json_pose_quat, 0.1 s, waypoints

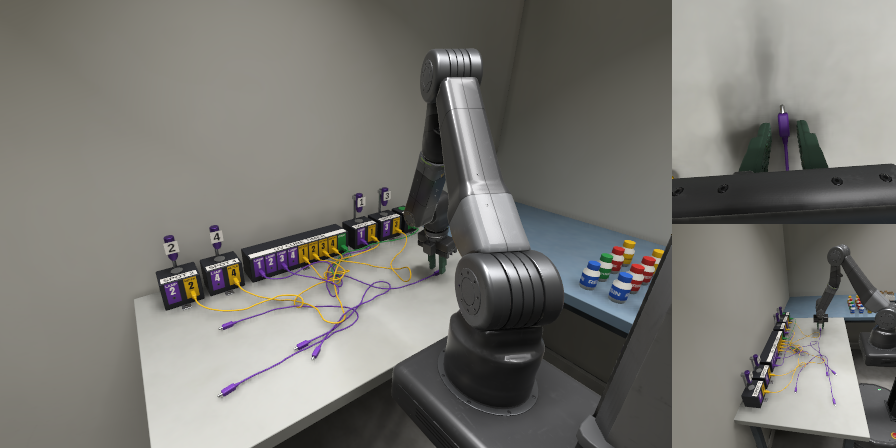R 433 -294 29, 1 -20 -98, -100 -7 0, 27. Base. Camera -173 452 585, 78 -48 -40, -53 -85 -2
{"arm": {"position": [0.433, -0.294, 0.029], "rotation": [0.068, 0.729, -0.677, 0.073], "gripper": 0.027}, "base": [0.000, 0.000, 0.000]}

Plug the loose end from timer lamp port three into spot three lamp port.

{"arm": {"position": [0.434, -0.294, 0.016], "rotation": [0.068, 0.730, -0.677, 0.074]}, "base": [0.001, 0.000, 0.000]}
